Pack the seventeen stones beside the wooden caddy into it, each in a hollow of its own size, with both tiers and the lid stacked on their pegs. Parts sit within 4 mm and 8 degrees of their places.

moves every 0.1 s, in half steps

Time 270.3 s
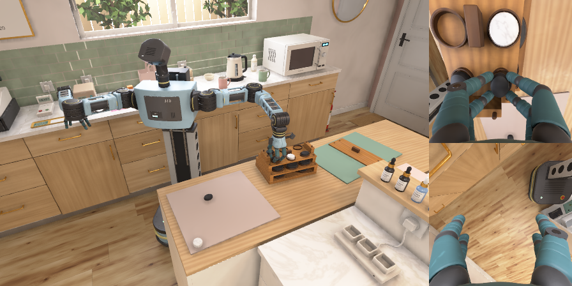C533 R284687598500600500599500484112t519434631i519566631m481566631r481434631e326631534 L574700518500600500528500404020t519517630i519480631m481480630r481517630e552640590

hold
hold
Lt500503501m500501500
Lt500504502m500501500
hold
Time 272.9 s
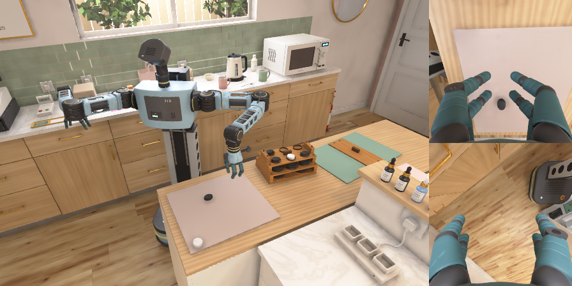C533 R284687597500600500599500484112t519434631i519566631m481566631r481434631e326631534 L515704491501600501539500408031t519524631i519477631m481477631r481523631e556639558

L355564445499492504500
L360558446499492501500
L375552453e444522380
L399542463499496501500e447516406
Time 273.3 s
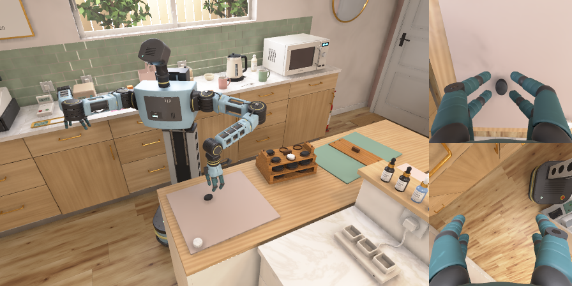C533 R284687597500600500599500484112t519434631i519566631m481566631r481434631e326631534 L493713481501600501543501410031t519524631i519477631m481477631r481523631e549643534

L431528474497496503500
L459516485
L482506493
L493502499
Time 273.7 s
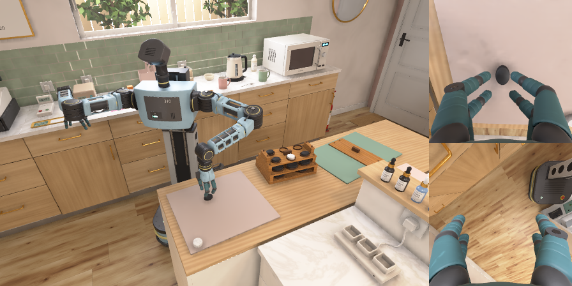C533 R283687598500600500599500484112t519434631i519566631m481566631r481434631e326631534 L486716478500600500544500410031t519524631i519477631m481477631r481523631e544645526

hold
hold
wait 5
L503512500
L506524497
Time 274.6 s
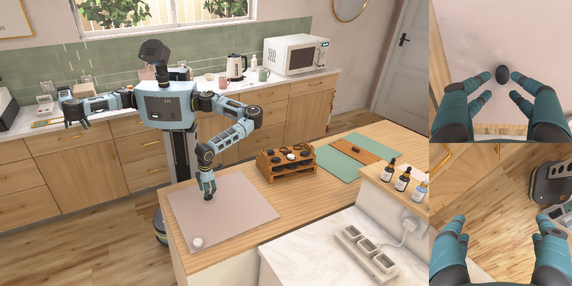C533 R283687597500600500599500484112t519434631i519566631m481566631r481434631e326631534 L485717478500600500544500410031t519524631i519477631m481477631r481523631e544645526

L506540497
L507548499
L506544500499500499500
L504532501
